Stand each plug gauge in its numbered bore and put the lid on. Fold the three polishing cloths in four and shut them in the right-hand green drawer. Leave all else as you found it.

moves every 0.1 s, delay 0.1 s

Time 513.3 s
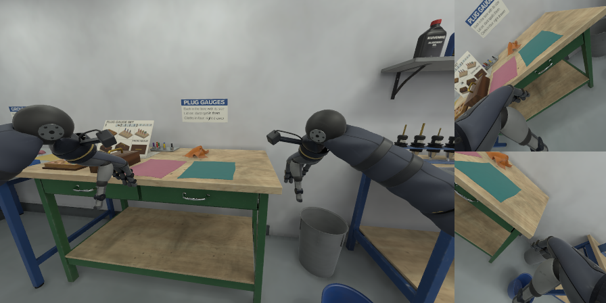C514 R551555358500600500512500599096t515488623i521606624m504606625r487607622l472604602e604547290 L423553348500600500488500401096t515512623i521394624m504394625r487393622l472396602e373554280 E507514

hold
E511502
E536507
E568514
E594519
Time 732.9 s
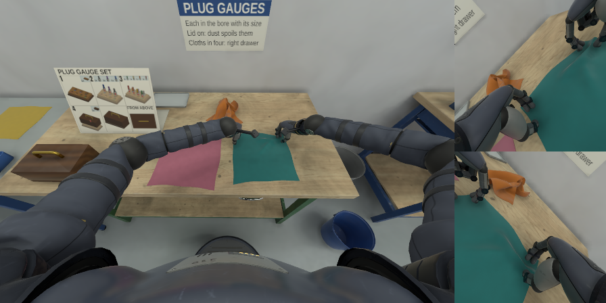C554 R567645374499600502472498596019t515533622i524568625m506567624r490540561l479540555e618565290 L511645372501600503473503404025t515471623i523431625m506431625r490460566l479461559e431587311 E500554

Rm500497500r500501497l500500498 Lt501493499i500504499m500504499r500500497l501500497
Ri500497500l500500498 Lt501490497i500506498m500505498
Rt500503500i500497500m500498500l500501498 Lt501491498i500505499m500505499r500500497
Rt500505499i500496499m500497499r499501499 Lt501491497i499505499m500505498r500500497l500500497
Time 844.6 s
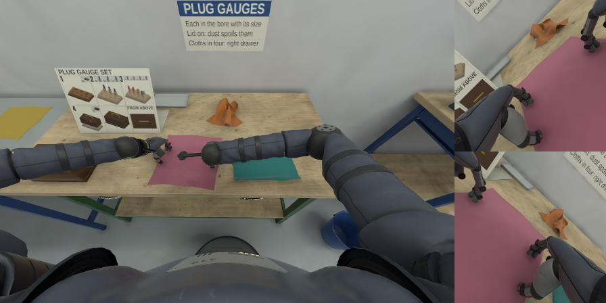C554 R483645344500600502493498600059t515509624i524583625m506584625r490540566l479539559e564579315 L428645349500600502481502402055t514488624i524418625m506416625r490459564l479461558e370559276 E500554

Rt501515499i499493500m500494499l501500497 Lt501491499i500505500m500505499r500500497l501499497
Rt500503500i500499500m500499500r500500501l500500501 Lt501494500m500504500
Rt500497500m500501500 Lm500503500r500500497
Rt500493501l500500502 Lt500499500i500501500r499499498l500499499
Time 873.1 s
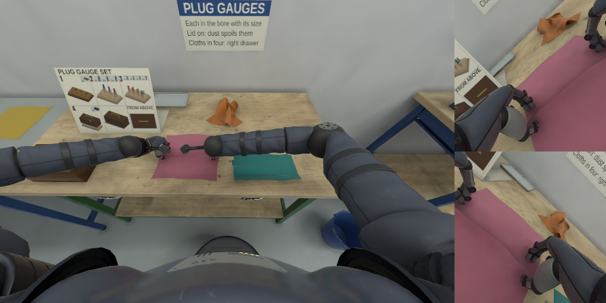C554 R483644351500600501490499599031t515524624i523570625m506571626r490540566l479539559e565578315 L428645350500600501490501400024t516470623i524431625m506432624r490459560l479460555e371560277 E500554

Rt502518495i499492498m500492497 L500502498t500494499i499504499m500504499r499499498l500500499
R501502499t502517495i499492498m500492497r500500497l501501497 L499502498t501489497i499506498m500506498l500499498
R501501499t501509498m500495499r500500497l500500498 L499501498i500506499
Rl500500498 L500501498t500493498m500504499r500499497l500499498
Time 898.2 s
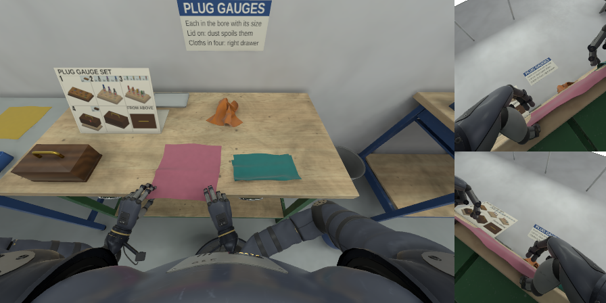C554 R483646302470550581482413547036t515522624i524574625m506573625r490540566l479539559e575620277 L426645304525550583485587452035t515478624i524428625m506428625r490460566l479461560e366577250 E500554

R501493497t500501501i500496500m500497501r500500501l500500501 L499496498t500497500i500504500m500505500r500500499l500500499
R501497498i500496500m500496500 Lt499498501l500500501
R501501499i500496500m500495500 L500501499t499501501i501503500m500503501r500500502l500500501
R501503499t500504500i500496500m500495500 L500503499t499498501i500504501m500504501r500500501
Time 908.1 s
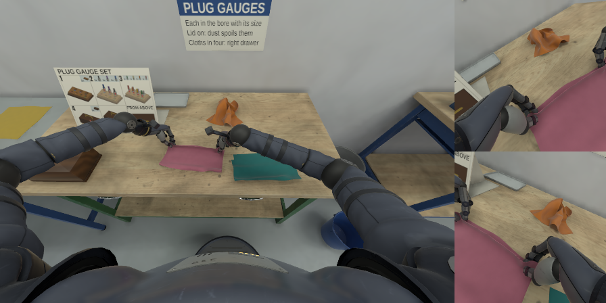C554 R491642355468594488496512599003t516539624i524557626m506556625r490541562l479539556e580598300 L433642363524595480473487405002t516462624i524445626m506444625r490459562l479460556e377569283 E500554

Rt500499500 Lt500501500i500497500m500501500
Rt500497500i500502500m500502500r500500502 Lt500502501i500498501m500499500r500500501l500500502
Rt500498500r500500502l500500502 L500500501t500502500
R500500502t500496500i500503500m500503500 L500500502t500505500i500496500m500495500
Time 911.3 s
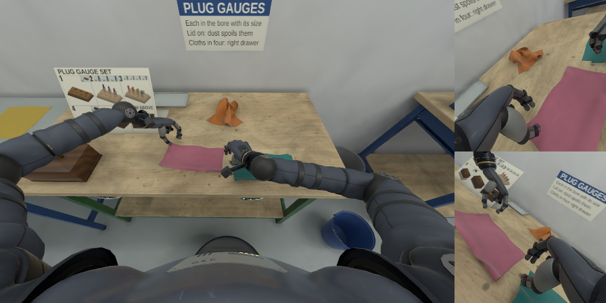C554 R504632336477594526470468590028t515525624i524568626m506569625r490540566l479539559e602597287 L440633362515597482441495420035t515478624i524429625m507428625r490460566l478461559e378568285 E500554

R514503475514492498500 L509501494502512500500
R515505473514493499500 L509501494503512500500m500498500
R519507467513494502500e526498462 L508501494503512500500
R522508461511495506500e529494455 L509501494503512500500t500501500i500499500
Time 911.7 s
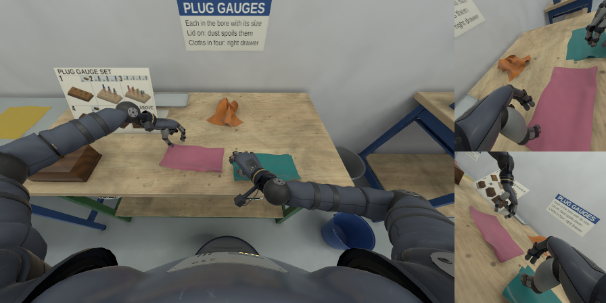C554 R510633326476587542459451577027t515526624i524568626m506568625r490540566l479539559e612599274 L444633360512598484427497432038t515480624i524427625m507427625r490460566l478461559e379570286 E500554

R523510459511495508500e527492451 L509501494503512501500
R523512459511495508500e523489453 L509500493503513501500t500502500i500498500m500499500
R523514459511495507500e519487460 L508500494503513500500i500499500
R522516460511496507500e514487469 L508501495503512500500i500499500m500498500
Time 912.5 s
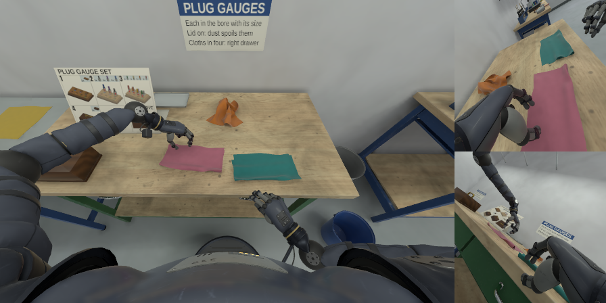C554 R527644294454562564463422550027t515526624i524568626m506568625r490540566l479539559e627592245 L451634355506599489407501463042t515482624i524425625m507424625r490460566l478461559e382572289 E500554

R508532487510512505500 L508501494503512501500
R506534490509513505500 L508501493503512501500t500502500m500498500
R505534493509513505500 L508501494503513500500i500499500
R504532496509513504500 L508501494502513500500t500502500i500499500
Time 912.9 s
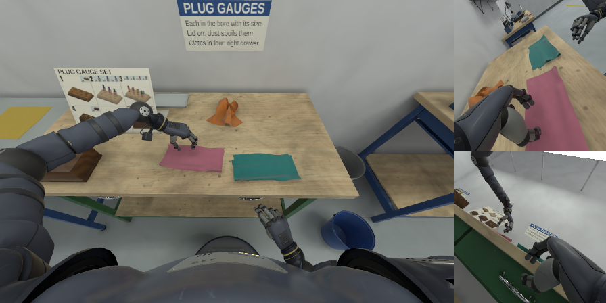C554 R531657288460548578477412542027t515526624i524568626m506568625r490540566l479539559e618605240 L454634353503600493402502480045t515483624i524423625m507423625r490460566l478461559e384573291 E500554

R503527500507511503500 L508501495502512500500
R501521504505509503500 L508500495503511500500i500499500m500499500
R499517511 L507501495503510501500
R496514517501502500500 L506501495502509501500i500499500
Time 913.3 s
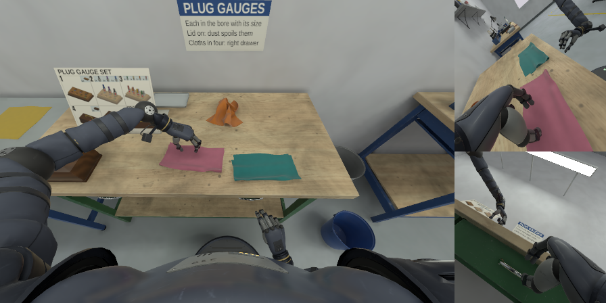C554 R533668287471537588488407535027t515526624i524568626m506568625r490540566l479539559e606616236 L458635350502600497400502498048t514485624i524422625m507422625r490460566l478461559e386574292 E500554

R495511520 L505501496501507500500
R495508519 L504500498501506500500
R496504516 L503500498501504500500
R497502510
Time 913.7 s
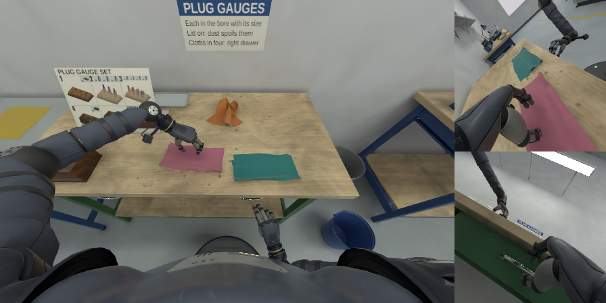C554 R531673295472535589489407534027t515526624i524568626m506568625r490540566l479539559e601620239 L460635349501600499400501509049t514485624i524421625m507421625r490460566l478461559e388574294 E500554

R499502504 L501500499500501500500
hold
L500500500
R500499500
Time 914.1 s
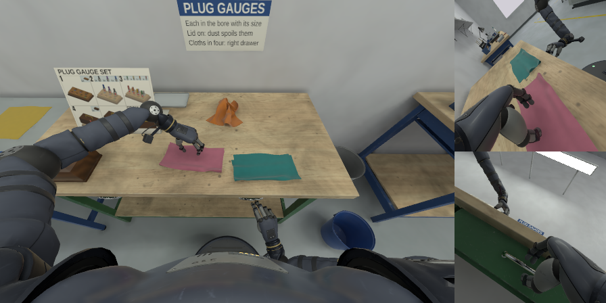C554 R531674298472536589489407534027t515526624i524568626m506568625r490540566l479539559e600621241 L460635349501600500401501512049t514485624i524421625m507421625r490460566l478461559e388575294 E500554

R500499501
R499500503
R498500506t500501500i500499500m500499500
R496501510
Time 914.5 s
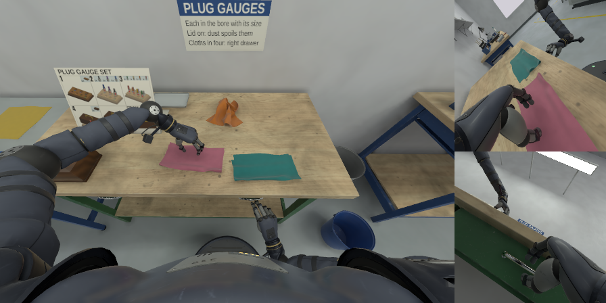C554 R530673299472536589489407534027t515526624i524568626m506568625r490540566l479539559e600620241 L460635349501600500401501512049t514485624i524421625m507421625r490460566l478461559e388575294 E500554

R496501513
R496501513
R496501512t500501500i500499500
R497501511m500499500
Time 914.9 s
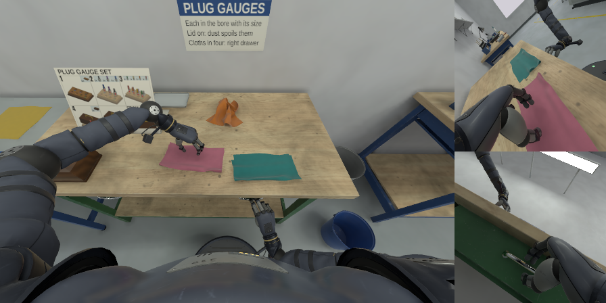C554 R529674304472536589489407534025t515527624i524567626m506567625r490540566l479539559e598621243 L460635348501600500401501512049t514485624i524421625m507421625r490460566l478461559e388575294 E500554

R498501510
R499502509
R499501507
R499500504
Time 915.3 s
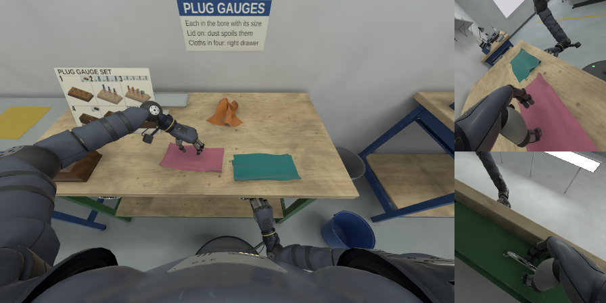C554 R528675308472536589489407534023t515528624i524566626m506566625r490540566l479539559e597622245 L460635349501600500401501512049t514485624i524421625m507421625r490460566l478461559e388575294 E500554

hold
R500500500
hold
Rt500504500i500495500m500496500
Rt500505500i500494500m500495500
Rt500505500i500494500m500495500
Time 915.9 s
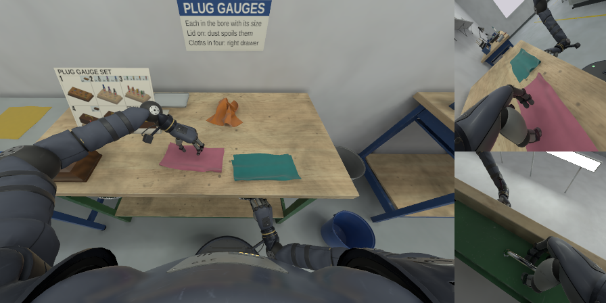C554 R528675309472536589489407534022t515528624i524565626m506565625r490540566l479539559e596622246 L460635349501600500401501512049t514485624i524421625m507421625r490460566l478461559e388575294 E500554

Rt500505500i500494500m500495500
Rt500504500i500494500m500495500
Rt500504500i500494500m500495500
Rt500505500i500493500m500495500
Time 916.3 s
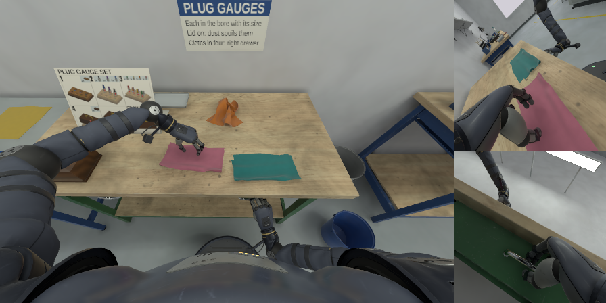C554 R528675309472536589489407534009t515534624i524557626m506559625r490540566l479539559e596622246 L460635349501600500401501512049t514485624i524421625m507421625r490460566l478461559e388575294 E500554

Rt500505500i499499499m500495500
Rt500505500m500495500
Rm500496500
Rt501510496i498489497m500496497r500500499l500500499
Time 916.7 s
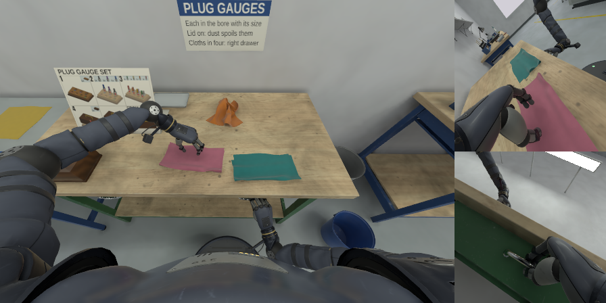C554 R528674309472536589489407534000t515539625i524556626m506553626r490540566l479539559e596622246 L460635349501600500401501512049t514485624i524421625m507421625r490460566l478461559e388575294 E500554

Rt502519491i497483495m499493494r500500497l500500497
Rt503527486i496480493m499489492
Rr500500497
R500500495m499492496r500500497l501501498
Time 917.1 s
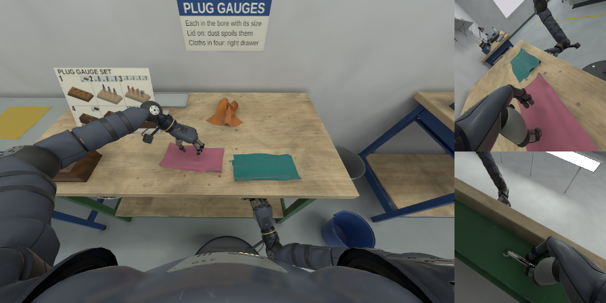C554 R528675309472536589489407534000t516542623i524554626m506548622r490540564l479539557e596622246 L460635348501600499401501512049t514485624i524421625m507421625r490460566l478461559e388575294 E500554

R499500492t502524488l501501498
R499500488r500500497l501501498
R499499485m502496497r500500497l500500498
R499499482
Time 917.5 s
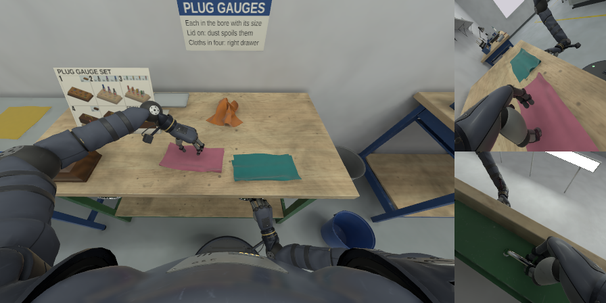C555 R528675308473536589490407534000t515543623i524554627m503545621r490540561l479540555e596622245 L460635348501600499401501512049t514485624i524421625m507421625r490460566l478461559e388575293 E500554

R499499479r500501497l500500498
R499499475
R499499472
R499499470t500524488r499501499l500501499
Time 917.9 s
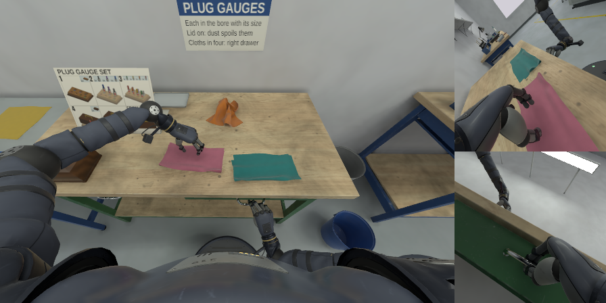C555 R528675302472536589489407534000t517543623i524554626m507546621r490541558l479540552e597622242 L460635348501600499401501512049t514485624i524421625m507421625r490460566l478461559e388575294 E500554

R499499470
R499500469
R499500469r500501499l500501499
R498500469
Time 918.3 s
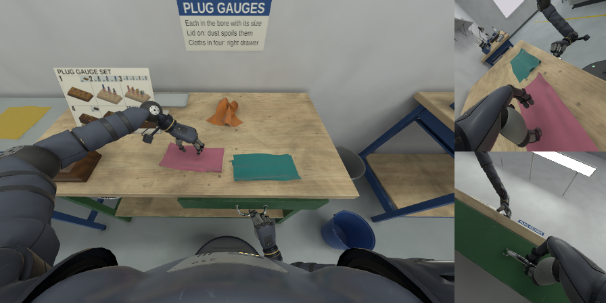C555 R528675291472536589489407534000t517543623i524554626m507546621r490541557l478541552e597622237 L460635348501600499401501512049t514485624i524421625m507421625r490460566l478461559e388575294 E500554

R499499469
R499500469t499524488r500501500
R499500469
R499500469
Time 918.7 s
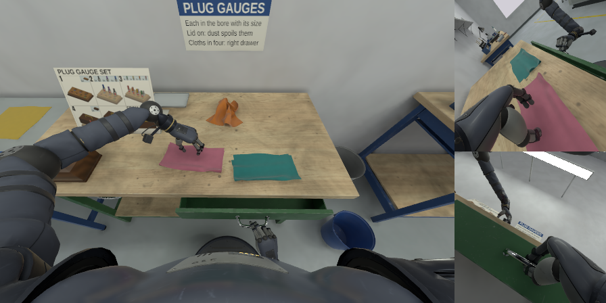C555 R528675279472536589489407534000t517543623i524554626m507546621r490542556l478542551e597622232 L460635348501600499401501512049t514485624i524421625m507421625r490460566l478461559e388575294 E500554

R498500469
R499500469t498523489
R499500469
R498500469
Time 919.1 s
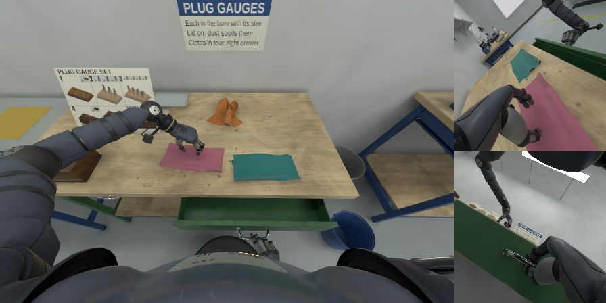C555 R527675268472536589489407534000t517543623i524554626m507546621r490543556l478542551e596622226 L460635348501600499401501512049t514485624i524421625m507421625r490460566l478461559e388575294 E500554

R499500469
R499500470
R499500472
R499500479
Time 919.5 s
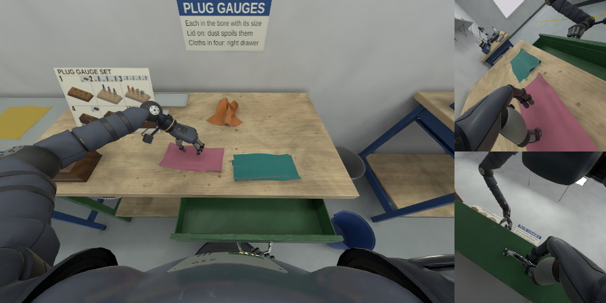C555 R527675256472536589489407534000t517543623i524554626m507546621r490543556l478542551e594622221 L460635348501600499401501512049t514485624i524421625m507421625r490460566l478461559e388575294 E500554

R499500485
Rt497523489
R499500496
hold
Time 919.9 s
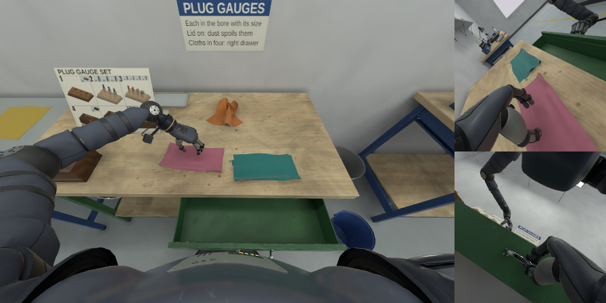C554 R527675250472536589490407534000t517543623i524554626m507546621r490543556l478542551e592622218 L460635348501600500401501512049t514485624i524421625m507421625r490460566l478461559e388575294 E500554

hold
R499500495
R499500491
R499500486t496523489
R499500483
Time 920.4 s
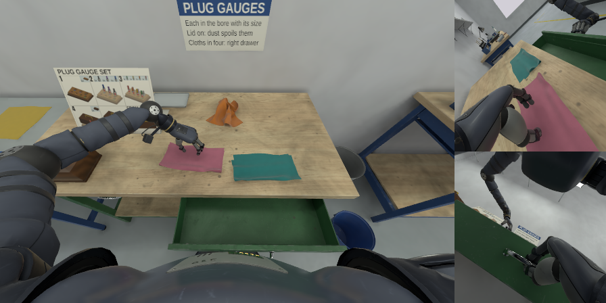C555 R527675249472536589490407534000t517543623i524554626m507546621r490543556l478542551e592622218 L460635348501600499401501512049t514485624i524421625m507421625r490460566l478461559e388575294 E500554

R499500482
R499500482
R499500482e496499488
R499500482e496498486
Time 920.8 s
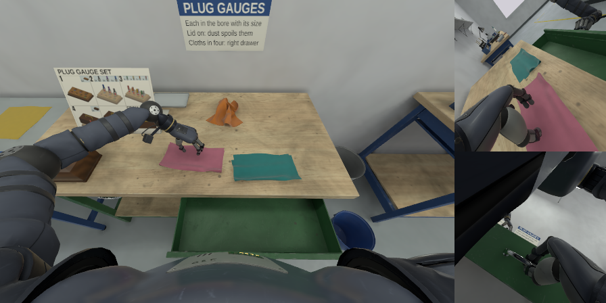C554 R527675243472536589490407534000t516543623i524554626m507546621r490543556l478542551e591622215 L460635348501600499401501512049t514485624i524421625m507421625r490460566l478461559e388575294 E500554

R499500482e495498488
R499500482t495522489
R499500483
R499500483
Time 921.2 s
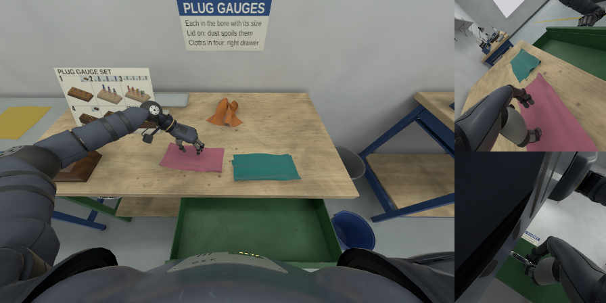C554 R527675236472536589489407534000t516543623i524554626m507546621r490543556l478542551e589621210 L460635348501600500401501512049t514485624i524421625m507421625r490460566l478461559e388575294 E500554

R499500486
R499500488e496498490
hold
hold
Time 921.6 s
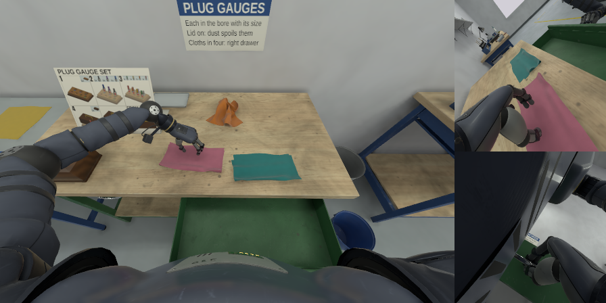C555 R527675232472536589490407534000t516543623i524554626m507546621r490543556l478542551e587621207 L460635348501600499401501512049t514485624i524421625m507421625r490460566l478461559e388575294 E500554

hold
R499500498t494522489i496483493
Rt497516493i497487495m499496498
Rt498506498i499495499m499499500
Rt500499500i500501500m500501500
Rt500498500i500502500m500502500
Rt500497500i499501499m501504500
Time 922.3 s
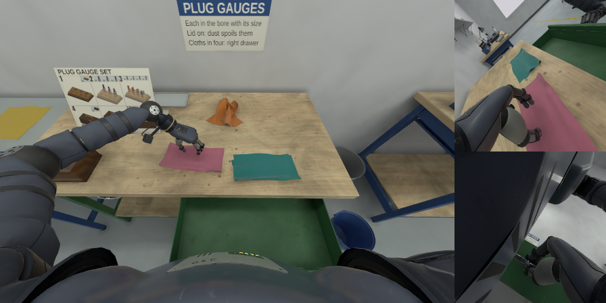C554 R527675232472535589490406534000t517541624i525557628m506546621r490543556l478542551e587621207 L460635349501600500401501512049t514485624i524421625m507421625r490460566l478461559e388575294 E500554

Rt499497500i500504500m501505500
Rt498486500i500512497m502516502r500499502l501498502
Ri500513496m500514503r500498506l500499503
Rt499491500i499507495m500514503r500499504l501498506
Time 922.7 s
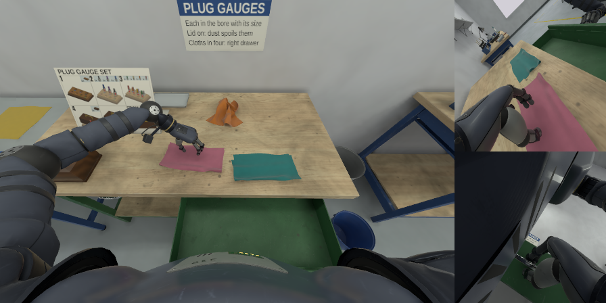C554 R527675231472536589489407534011t516533624i524562627m508556622r490542557l478541552e587621207 L460635349501600500401501512049t514485624i524421625m507421625r490460566l478461559e388575294 E500554

Ri500503499m498507502r500499503l500499503
Rr500500502
Rt500500501i500499502l500500502
Ri500499501r500500502
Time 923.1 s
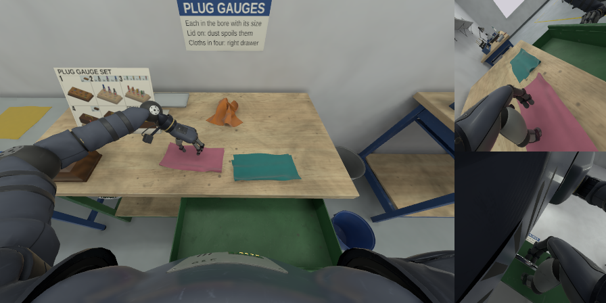C554 R527675231472536589489407534025t515527624i524568625m506566625r490541562l478540556e587621207 L460635349501600500401501512049t514485624i524421625m507421625r490460566l478461559e388575294 E500554

Rr500500502
Rr500500502l500500502
R500500499r500500502
R501500498500499500500
R503500496500497500500t500499500r500499501
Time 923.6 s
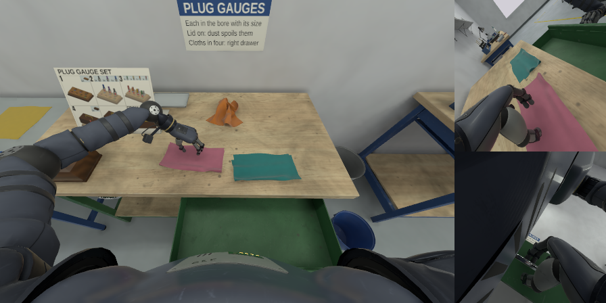C554 R527675231472536589489407534025t515527625i524567626m506566625r490541565l478540559e587621207 L460635349501600500401501512049t514485624i524421625m507421625r490460566l478461559e388575294 E500554

R506499494499494500500r500499501l501499501
R508499491499492500500i500501500m500501501
R511498488499489499500
R513497486499487499500t500499500m500502500
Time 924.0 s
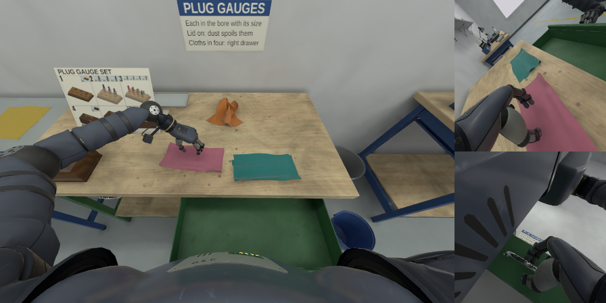C554 R529675228464537586486407534026t515526625i524567626m506567625r490540566l479539560e590619208 L460635349501600500401501512049t514485624i524421625m507421625r490460566l478461559e388575294 E500554

R514490487499486499500m500501500
R513481488498486499500t500498500i500501500m500502500
R510469494497489498500
R507459501497492498500t500498500i500502500m500502500
